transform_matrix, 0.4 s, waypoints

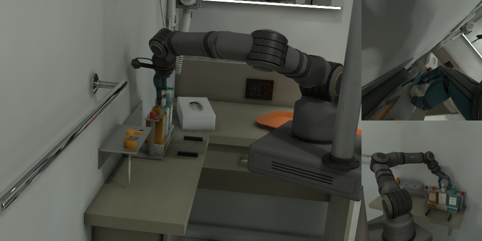R 505 122 145, 0 0 -100, 49 -87 0, 25, tips 11 19 104, 18 57 105, 3 58 105. Base. Camera -360 1397 571, 50 -81 -30, -84 -54 5
matrix: 0.871 0.492 0.003 0.505 0.492 -0.871 0.000 0.122 0.002 0.002 -1.000 0.145; gripper: 0.025; thumb: 0.011 0.019 0.104; index: 0.018 0.057 0.105; middle: 0.003 0.058 0.105
base: 0.000 0.000 0.000

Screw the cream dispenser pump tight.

matrix: 0.889 0.458 0.000 0.505 0.458 -0.889 -0.005 0.123 -0.002 0.005 -1.000 0.145; gripper: 0.010; thumb: 0.013 0.029 0.102; index: 0.017 0.049 0.103; middle: 0.004 0.054 0.104
